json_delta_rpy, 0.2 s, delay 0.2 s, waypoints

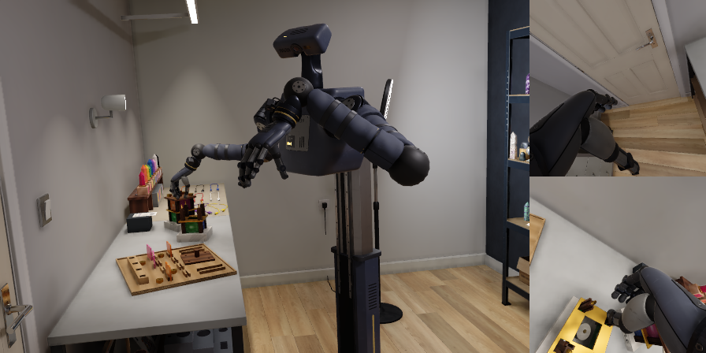R 221 -781 203, -5 -1 -100, 78 -62 -4, 20, tips 15 30 124, 21 64 125, 4 65 125, -13 66 122, -28 68 110. L 457 319 436, 0 0 -100, -100 0 0, 96, tips 15 12 123, 21 -106 124, 4 -106 125, -13 -107 122, -28 -104 102. Base. Camera 1071 1307 625, -52 -84 -16, -84 54 -6

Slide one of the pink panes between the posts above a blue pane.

{"right": {"position": {"x": 28.1, "y": 28.5, "z": 1.2}, "rotation": {"roll": 0.1, "pitch": 0.1, "yaw": 0.0}, "grip": 0.23, "thumb": {"thumb_x": 0.2, "thumb_y": -1.8, "thumb_z": 0.4}, "index": {"index_x": 0.0, "index_y": 1.9, "index_z": -0.3}, "middle": {"middle_x": 0.0, "middle_y": -0.8, "middle_z": -0.6}, "ring": {"ring_x": 0.0, "ring_y": -0.1, "ring_z": 0.0}, "little": {"little_x": 0.1, "little_y": -0.2, "little_z": 0.0}}, "left": {"position": {"x": 1.0, "y": 0.7, "z": -0.7}}}
